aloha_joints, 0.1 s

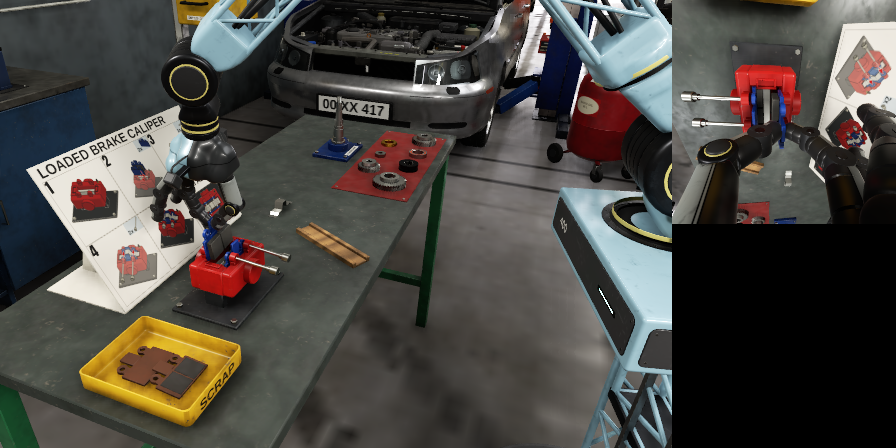R joints 6 38 4 96 -17 44 25, 779 -83 168, 6 -17 -98, 96 -25 10, 0, tips 0 -13 175, 30 94 176, 0 8 178, -30 97 176. Torso joints 573. Base. Camera 468 720 620, 9 -87 -48, -99 -11 2
[0.103, 0.665, 0.071, 1.672, -0.305, 0.762, 0.433, 0.00, 0.000, -0.013, 0.175, 0.030, 0.094, 0.176, 0.000, 0.008, 0.178, -0.030, 0.097, 0.176, 0.573, 0.000, 0.000, 0.000]

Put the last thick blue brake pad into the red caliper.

[0.097, 0.668, 0.070, 1.668, -0.305, 0.763, 0.438, 0.00, 0.000, 0.007, 0.165, 0.030, 0.094, 0.176, 0.000, -0.024, 0.158, -0.030, 0.098, 0.175, 0.573, 0.000, 0.000, 0.000]
